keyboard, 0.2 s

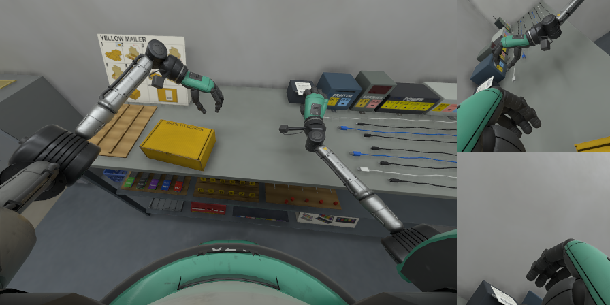R 312 381 546, 18 47 86, 10 -88 46, 30, tips 15 25 124, 21 69 125, 4 69 125, -13 70 122, -27 72 109. L -68 355 459, 17 98 0, -98 17 -2, 32, tips 15 -23 124, 21 -70 125, 4 -70 125, -12 -71 121, -27 -73 109. Base. Head 0 50. Camera 1360, 0 80 59, 100 0 0

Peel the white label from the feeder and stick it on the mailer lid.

R> x1 B 12 -50 2.4
